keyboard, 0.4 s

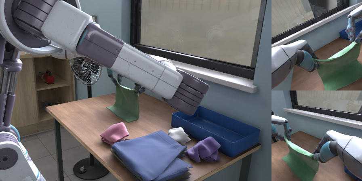R 27 440 1368, -29 89 35, 63 -10 77, 0, tips 20 46 154, 28 60 154, 6 60 153. L -99 451 1537, 26 96 -8, -86 19 -47, 0, tips 20 -46 154, 28 -63 155, 7 -60 154. Base. Camera 619, 1 31 95, 100 -2 0

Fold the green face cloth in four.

R> d26 f20 w19 k2 j1 L> d27 f19 w19 k1 q1 j3
